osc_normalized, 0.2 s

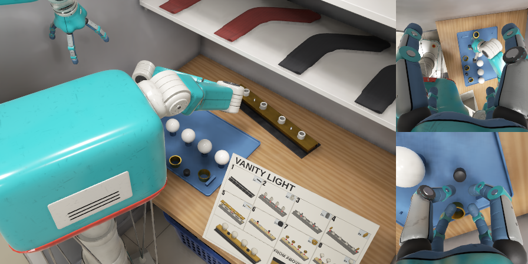R 298 -330 74, -1 0 -100, 82 57 -1, 30, tips 0 -21 123, 22 0 123, 0 22 123, -22 0 123. L 272 -140 510, 32 -19 -93, 78 -50 37, 126, tips 0 73 123, 73 0 123, 0 -73 123, -73 0 123. Base. Camera -698 70 1157, 58 -36 -73, -51 -86 2

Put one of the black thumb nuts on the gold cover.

[-0.015, -0.004, -0.040, 0.007, -0.010, -0.013, 0.52, 0.000, 0.000, 0.000, 0.000, 0.000, 0.000, 0.000, 0.000, 0.000, 0.000, 0.000, 0.000, 0.000, 0.000, 0.000, 0.000, 0.000, 0.000, -1.00, 0.000, 0.000, 0.000, 0.000, 0.000, 0.000, 0.000, 0.000, 0.000, 0.000, 0.000, 0.000, 0.000, 0.000, 0.000]
